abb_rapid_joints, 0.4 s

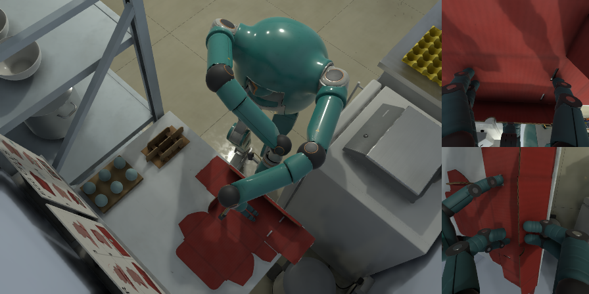R joints 144 12 -108 80 -84 69 110, 515 135 54, 46 -12 -88, -85 21 -48, 26, tips 0 -23 130, 12 19 129, -12 21 130. L joints 117 36 -90 54 -69 99 -64, 573 116 19, -30 10 -95, -27 -96 -1, 126, tips 0 74 146, 12 -76 146, -12 -71 148. Torso joints 397. Base. Camera 1026 222 1376, -41 -18 -89, -47 88 4
T_ROB_R: MoveAbsJ [144.0,11.7,-107.8,79.6,-84.4,69.3,109.6], vmax, fine, tool0;
T_ROB_R: g_MoveTo 25.8;
T_ROB_R: Set_thumb [0.0,-22.6,129.8];
T_ROB_R: Set_index [11.5,19.5,128.7];
T_ROB_R: Set_middle [-11.5,21.1,129.8];
T_ROB_L: MoveAbsJ [116.5,36.4,-90.2,54.1,-69.3,98.6,-64.1], vmax, fine, tool0;
T_ROB_L: g_MoveTo 126.1;
T_ROB_L: Set_thumb [0.0,74.0,146.5];
T_ROB_L: Set_index [11.5,-75.6,146.0];
T_ROB_L: Set_middle [-11.5,-71.0,147.9];
Set_torso [397.4];
Set_base [0.0,0.0,0.0];

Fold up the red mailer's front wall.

T_ROB_R: MoveAbsJ [139.7,11.7,-108.3,73.5,-83.8,68.4,103.2], vmax, fine, tool0;
T_ROB_R: g_MoveTo 24.7;
T_ROB_R: Set_thumb [0.0,-22.7,129.8];
T_ROB_R: Set_index [11.5,20.6,129.8];
T_ROB_R: Set_middle [-11.5,18.3,129.1];
T_ROB_L: MoveAbsJ [115.8,34.0,-90.7,49.4,-68.8,100.7,-65.9], vmax, fine, tool0;
T_ROB_L: g_MoveTo 117.1;
T_ROB_L: Set_thumb [0.0,71.8,146.5];
T_ROB_L: Set_index [11.5,-70.6,147.6];
T_ROB_L: Set_middle [-11.5,-74.0,146.9];
Set_base [0.0,0.1,0.0];
